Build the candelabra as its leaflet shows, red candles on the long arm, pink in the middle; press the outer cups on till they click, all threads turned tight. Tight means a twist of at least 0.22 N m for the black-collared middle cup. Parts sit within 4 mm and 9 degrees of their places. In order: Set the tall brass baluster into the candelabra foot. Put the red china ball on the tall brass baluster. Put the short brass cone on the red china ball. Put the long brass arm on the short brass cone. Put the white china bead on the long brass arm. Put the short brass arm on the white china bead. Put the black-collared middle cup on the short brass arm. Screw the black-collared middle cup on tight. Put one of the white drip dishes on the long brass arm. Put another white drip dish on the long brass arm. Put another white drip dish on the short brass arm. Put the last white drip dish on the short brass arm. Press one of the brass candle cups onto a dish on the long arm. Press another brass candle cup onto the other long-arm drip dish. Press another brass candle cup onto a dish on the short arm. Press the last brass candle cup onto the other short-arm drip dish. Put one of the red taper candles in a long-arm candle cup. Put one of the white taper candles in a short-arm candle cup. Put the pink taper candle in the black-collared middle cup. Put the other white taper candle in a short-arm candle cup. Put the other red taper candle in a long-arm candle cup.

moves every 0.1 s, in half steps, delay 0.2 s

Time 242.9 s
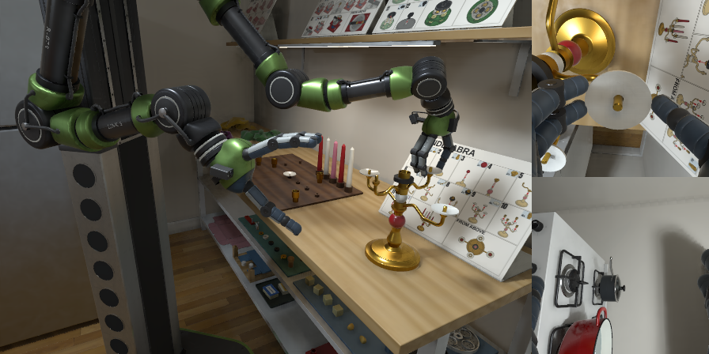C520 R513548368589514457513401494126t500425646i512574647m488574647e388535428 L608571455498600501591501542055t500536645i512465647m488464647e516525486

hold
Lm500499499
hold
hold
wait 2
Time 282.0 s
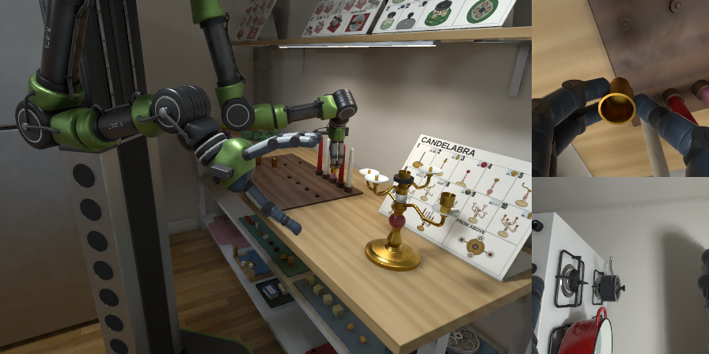C520 R513548368589514457513401494126t500425646i512574647m488574647e388535427 L566594537500600500505500600018t500517644i512483646m488483646e479546515

L520434377496542500500
L520432377496542500500
L518432377498542500500
L518432377498542500500
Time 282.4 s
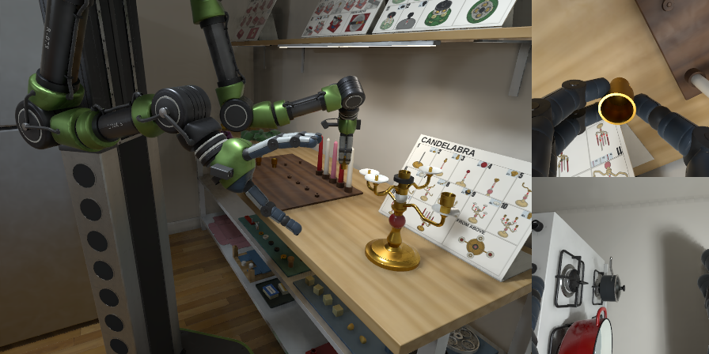C520 R513548368589514457513401494126t500425646i512574647m488574647e388535427 L569583516499600498530502595017t500517644i512483646m488483646e481546511

L518434377498542500500
L520434379496540500500
L518438381496540502500
L516446389498538502500
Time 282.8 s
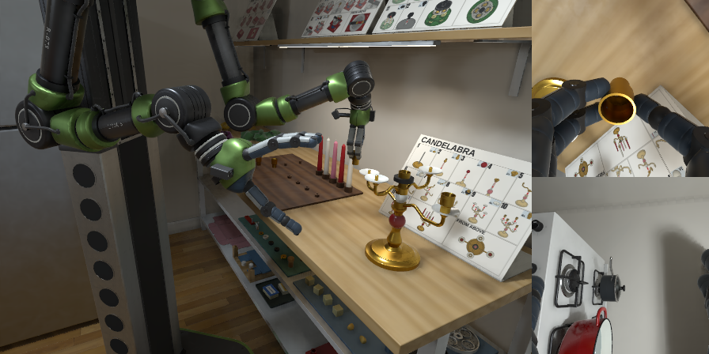C520 R513548368589514457513401494126t500425646i512574647m488574647e388535427 L573572494499600498552502585017t500517644i512483646m488483646e486544505

L512478415498528500500
L507510448498518500500
L501522478
L500514494
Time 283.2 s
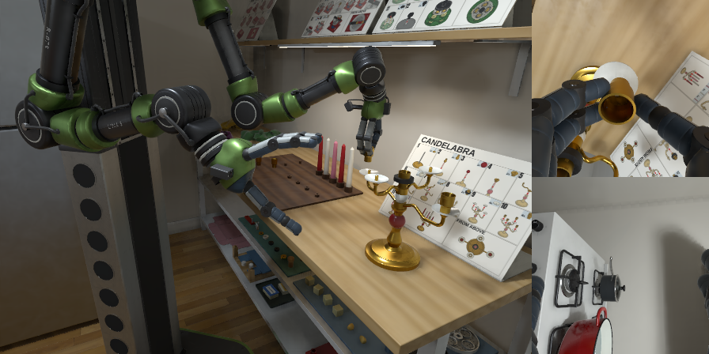C520 R513548368589514457513401494126t500425646i512574647m488574647e388535427 L575567479497600498567503574017t500517644i512483646m488483646e491542500

hold
hold
hold
hold
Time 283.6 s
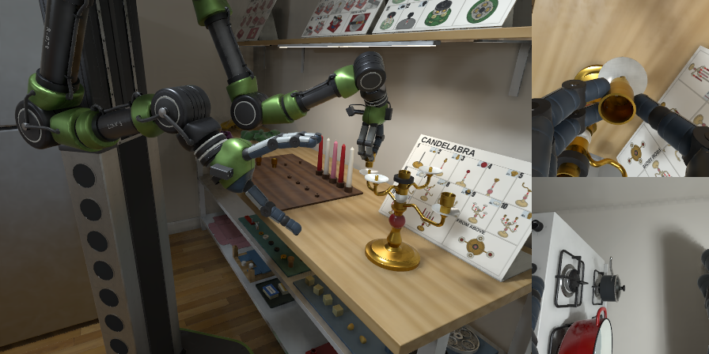C520 R513548368589514457513401494126t500425646i512574647m488574647e388535428 L576569478497600497568504573017t500517644i512483646m488483646e491542500

L498500500
L500504500
L502510502
L502512502
L502512502
L500512502
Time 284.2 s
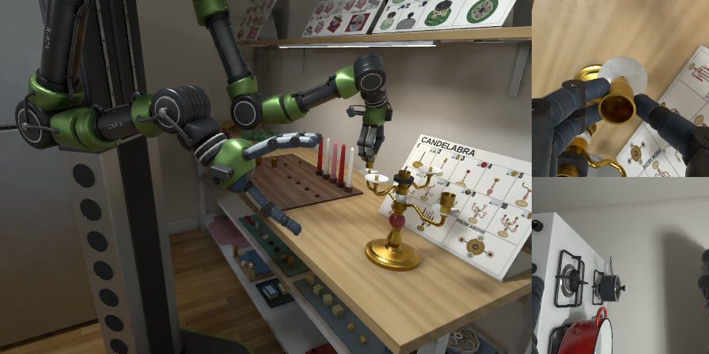C520 R513548368589514457513401494126t500425646i512574647m488574647e388535428 L576570478497600497568504573017t500517644i512483646m488483646e491542500

L498512500t500480492m500520492
L496512500
L496514500
L498514500
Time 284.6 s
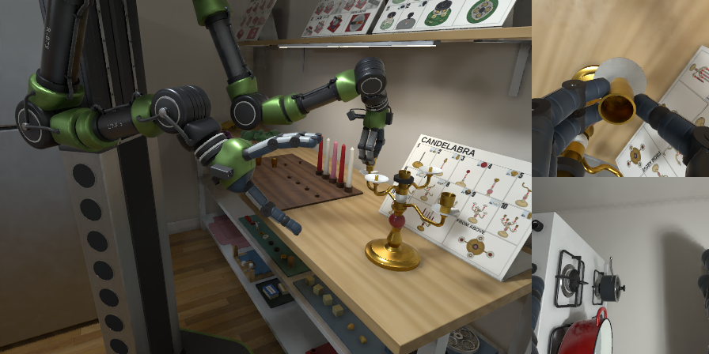C520 R513548368589514457513401494126t500425646i512574647m488574647e388535428 L576573478497600497568504573018t500518644i512483646m488483646e490542500

L498512502
L498510500
L498508500
L498512500
